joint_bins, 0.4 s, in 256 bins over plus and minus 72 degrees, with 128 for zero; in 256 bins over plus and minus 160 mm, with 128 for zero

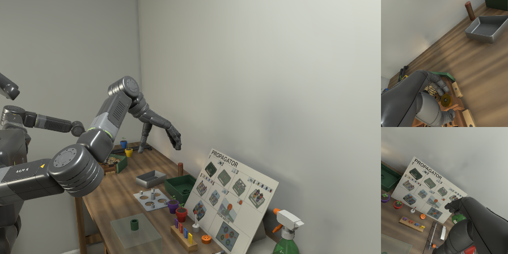R joints 108 34 -70 91 -105 96 -132, 525 -140 383, 0 0 -100, 100 9 0, 96, tips 15 -12 123, 21 106 124, 4 106 125, -13 107 122, -28 104 102. L joints 62 107 -80 97 90 -35 10, 336 625 87, -1 0 -100, -96 -27 1, 37, tips 15 -21 124, 24 -73 125, 7 -73 125, -10 -40 63, -22 -40 56. Torso joints 310. Base. Camera 343 -1152 713, 27 93 -25, 96 -28 -1

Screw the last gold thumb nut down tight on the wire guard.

128 128 128 128 128 128 128 255 128 128 128 128 128 128 128 128 128 128 128 128 128 128 128 126 123 134 140 81 98 215 99 128 128 128 128 128 128 128 128 128 128 128 130 128 128 130 128 128 128 128
